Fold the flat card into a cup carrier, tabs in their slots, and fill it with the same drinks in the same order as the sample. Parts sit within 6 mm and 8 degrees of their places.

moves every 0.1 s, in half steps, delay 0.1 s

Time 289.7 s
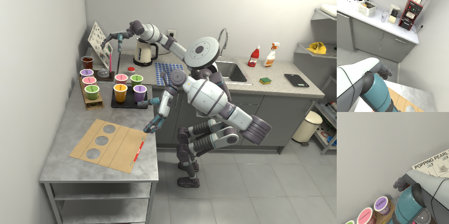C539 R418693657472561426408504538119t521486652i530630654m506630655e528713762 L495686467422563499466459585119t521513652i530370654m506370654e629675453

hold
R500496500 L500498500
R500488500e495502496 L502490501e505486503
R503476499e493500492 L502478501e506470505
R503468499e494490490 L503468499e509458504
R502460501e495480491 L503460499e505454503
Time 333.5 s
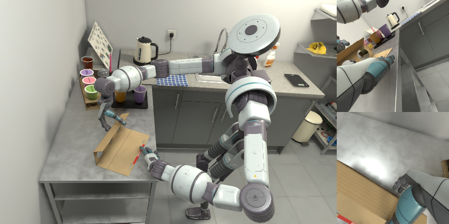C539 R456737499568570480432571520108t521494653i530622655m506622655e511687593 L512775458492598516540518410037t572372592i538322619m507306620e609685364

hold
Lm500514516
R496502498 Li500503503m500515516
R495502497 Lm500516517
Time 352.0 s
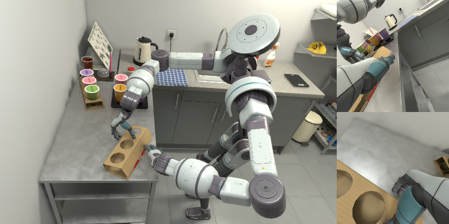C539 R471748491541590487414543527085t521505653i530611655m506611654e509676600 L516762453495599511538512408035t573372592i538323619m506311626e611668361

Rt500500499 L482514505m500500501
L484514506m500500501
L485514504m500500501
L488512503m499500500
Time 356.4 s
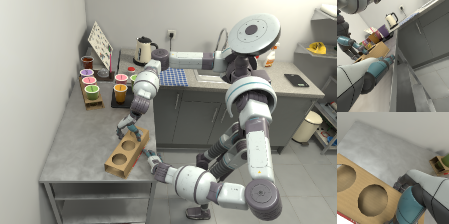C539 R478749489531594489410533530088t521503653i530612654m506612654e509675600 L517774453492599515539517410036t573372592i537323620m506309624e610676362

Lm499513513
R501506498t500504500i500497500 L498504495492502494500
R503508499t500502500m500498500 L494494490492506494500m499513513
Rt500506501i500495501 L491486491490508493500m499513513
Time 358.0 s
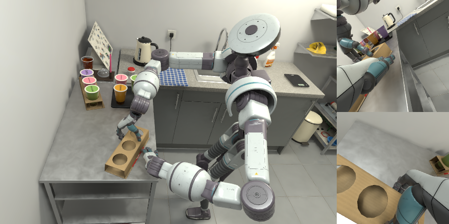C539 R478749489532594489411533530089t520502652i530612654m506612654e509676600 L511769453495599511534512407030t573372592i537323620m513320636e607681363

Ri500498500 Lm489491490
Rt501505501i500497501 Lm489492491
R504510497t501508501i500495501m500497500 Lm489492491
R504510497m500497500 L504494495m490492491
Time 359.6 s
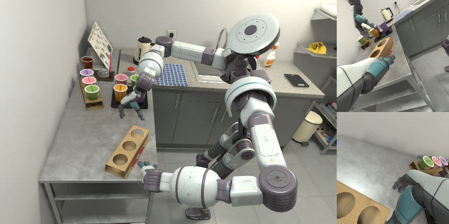C539 R476724514522597487409525533113t521491653i530624655m506624654e514661625 L510753414500600499533499406035t573372592i537323620m506311626e614654360

R497474609499508511500e547486602 L473468399487502494500
R494472610499508511500e552486600 L473468403487502494500
R498482612499508511500e557492598 L476474411487502494500
R496484611498508513500e564494597 L483480434491502496500
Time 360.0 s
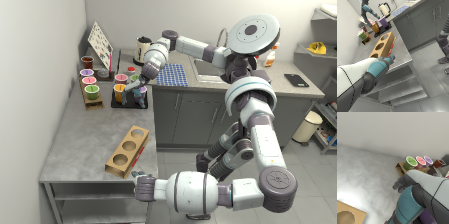C539 R475719536513598484409518538112t521491653i530624655m506624654e524659646 L504746394503600492531491405035t573372592i537323620m506310626e613657360

R495484613497508512500e570494595 L490488466
R497490614497508512500e574498591 L499500493496500498500
R499494615499508511500e578502588
R498494612498508513500e583502582 L500498500
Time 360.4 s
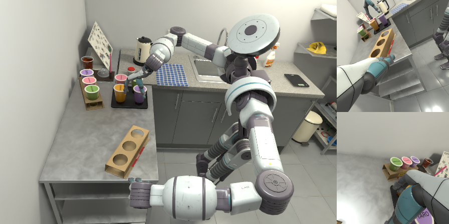C539 R474716559504598482410511543112t521491653i530624655m506624654e538658666 L502743385504599488530487405035t573372592i537323620m506311626e611660360

R496502611498508513500e586506576
R496506611498510513500e589508573
R496508611497508512500e593508569
R497510614497508512500e598508564
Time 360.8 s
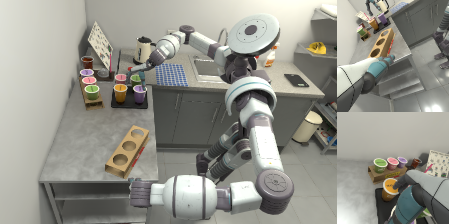C539 R474716582493598481412503548112t521491653i530624655m506624654e556659682 L502743385504599487530487406035t573372592i537323620m506310626e611660360

R497512614498508514500e597510557
R497512614498510514500e596508550
R498516612498508513500e594508545
R495510608498508513500e590502539
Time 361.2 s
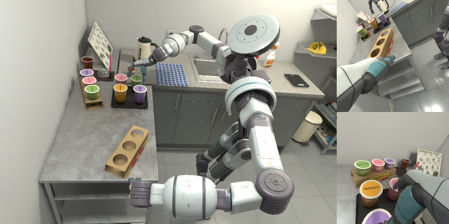C539 R473718605484597480415497553112t521491653i530624655m506624654e576660694 L502743385504599487530487406035t573372592i537323620m506310626e611660360

R497514600497508512500e583502531
R497510576498506510500
R499506539
hold
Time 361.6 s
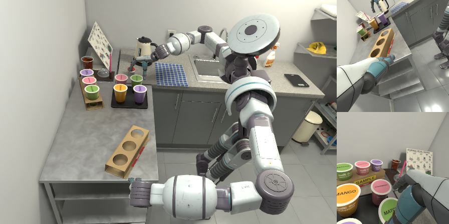C539 R472720625475595479419491557112t521491653i530624655m506624654e592661700 L502743385504599487530487406035t573372592i537323620m506310626e611660360

hold
hold
hold
hold
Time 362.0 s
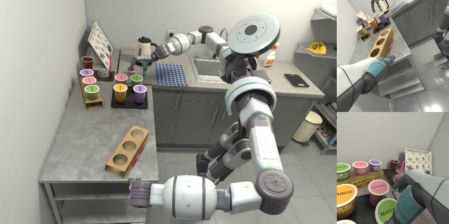C539 R472720626474594479419490557112t521491653i530624655m506624654e593661700 L502743385504599487530486406035t573372592i537323620m506310626e611660360

R501498503 L499498502
hold
hold
hold
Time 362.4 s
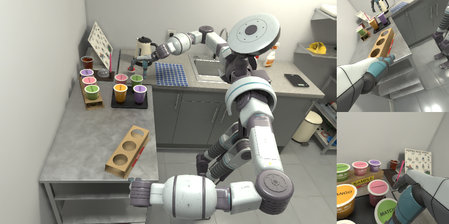C539 R472720627474594480419490557112t521491653i530624655m506624654e594661701 L502743385504599487530486406035t573372592i537323620m506310626e611660360

R497528496
R494552495500502500500
R495562496
R496550498t500501500i500499500m500498500
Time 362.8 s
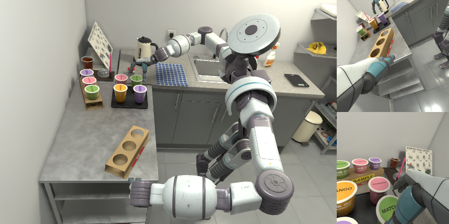C539 R471727626474595480419490558112t521491653i530624655m506624654e592662700 L502743385504599487530486406035t573372592i537323620m506310626e611660360

R500546500t500504500i500495500m500494500
R500542500t500507500i500492500m500491500
R500526500t500509500i500490500m500490500
R500510500t500510500i500490500m500489500
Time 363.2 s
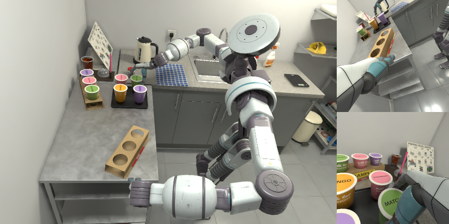C539 R471736626474594480419490558100t521497654i530617655m506617654e591665699 L502743385504599487530486406035t573372592i537323620m506310626e611660360

Rt500510500i500490500m500489500
Rt500510500i500503500m500495500
Rt500497500m500495500
Rt501500500i500497500m500501500
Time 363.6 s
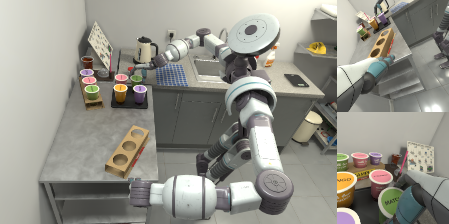C539 R471736626474594480419490558083t521507653i530613655m506607654e590666699 L502743385504599487530486406035t573372592i537323620m506310626e611660360

Rt501505500i500488500m500498500
Rt501514500i500487500m500497500
R500496500t500514500
R500476500t500515500i499490500m500495500
R500452500m500495499e508480506
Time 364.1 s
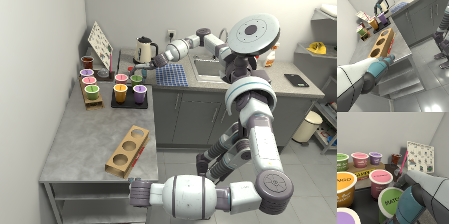C539 R471736626474594480419490558079t522508653i530609654m506605654e590666699 L502743385504599487530486406035t573372592i537323620m506310626e611660360

R500418500e507474503
R502398501e511470505
R503388499e509472504
R501392498e504474502
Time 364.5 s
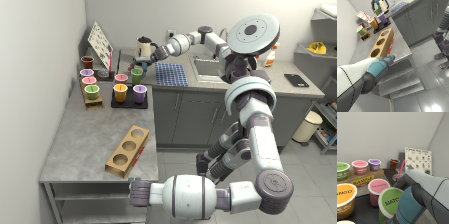C539 R471719626474594480419490558078t521508653i530608654m505605654e592662700 L502743385504599487530486406035t573372592i537323620m506310626e611660360

R500396491e496476500
R500400478e483474494
R500424445500498500500e457480484
R500450411e432484474
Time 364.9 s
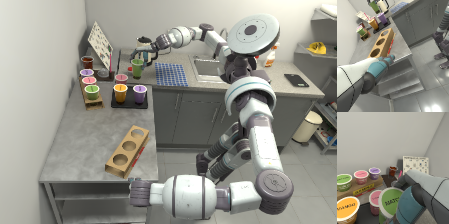C539 R471699623474594480419490558078t521508653i530608654m505605654e591657700 L502743385504599487530486406035t573372592i537323620m506310626e611660360

R501478390500496500500e413492463
R500494383e407494458
R500500383500496500500e405496453
R500500383e402494445
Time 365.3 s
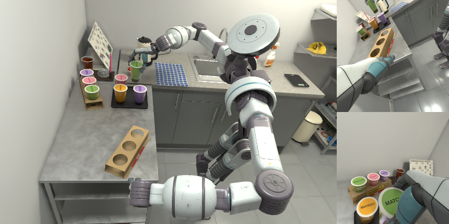C539 R471695601474594479418490557078t521508653i530608654m505605654e576654694 L502743385505599487530486406035t573372592i537323620m506310626e611660360

R501498385500498500500e403494438
R502498384500496500500e404494432
R502502384e406496428
R500500383500496500500e407496420
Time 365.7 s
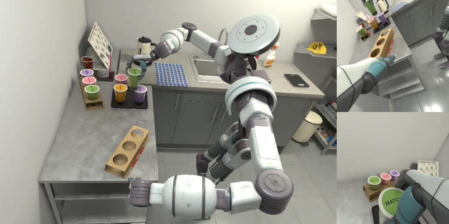C539 R471696578475594478417490555078t521508653i530608654m505605654e556653682 L502743385505599487530486406035t573372592i537323620m506310626e611660360

R500498385e412496416
R501504385500496500500e417498409
R504514385e420504407
R501514385e425504402
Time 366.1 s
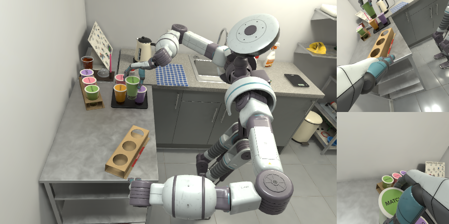C539 R470697554475594478416490553078t521508653i530608654m505605654e537653665 L502743385505599487530486406035t573372592i537323620m506310626e611660360

R501516385500498500500e431506398
R501516385500496500500e437508395
R501516385e443508396
R503518386e449510394
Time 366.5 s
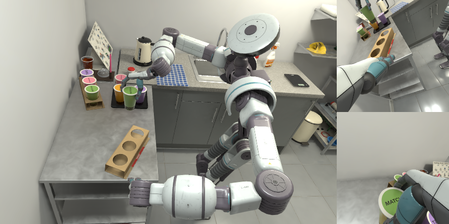C539 R470701530476594478415490552078t521508653i530608654m505605654e523654645 L502743385505599487530486406035t573372592i537323620m506310626e611660360

R501514385499498502500e454508392
R501514385e461508391
R501516385500496500500e466510391
R501514385e473510390
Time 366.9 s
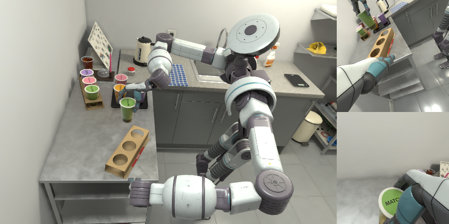C539 R470704510476594478415490551078t521508653i530608654m505605654e513657623 L502743385505599487530486406035t573372592i537323620m506310626e611660360

R503516386e477512390
R503516386499498502500e484510388
R503518386e490510391
R501516385497496501500e494510391
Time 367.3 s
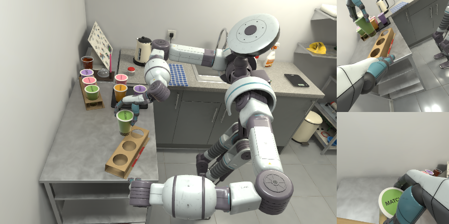C539 R470709483476595478414490549078t521508653i530608654m505605654e508659600 L502743385505599487530486406035t573372592i537323620m506310626e611660360

R501514385t503514500e501510392
R501514387e505512392
R501512392499498502500e510508396
R503514406e512510410
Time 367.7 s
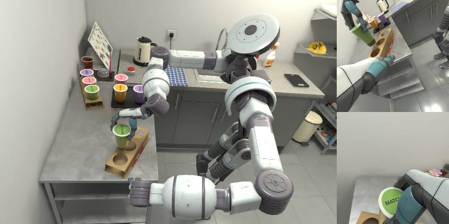C539 R470712460477594477413490548078t522508653i530608654m505605654e507661577 L502743385504599487530486406035t573372592i537323620m506310626e611660360

R502508444499498502500e508506446
R501498480t500513500e504500482
Re501500503
hold
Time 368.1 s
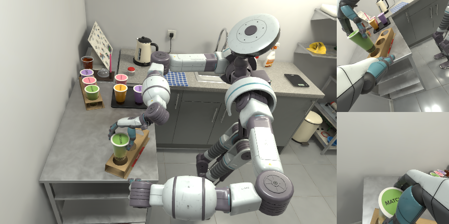C539 R470714449477594477412490547078t522508653i530608654m505604654e509662564 L502743385504599487530486406035t573372592i537323620m506310626e611660360

R498500504
R495516496504500497500
R489534490509502495500
R493552492e504520478
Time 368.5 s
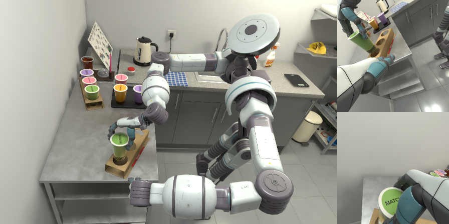C539 R469716449478595478412490547078t521508653i530608654m505604654e509663564 L502743385504599487530486406035t573372592i537323620m506310626e611660360

R496562498
R502564501e504560500
R501558503e509568500
R502546501
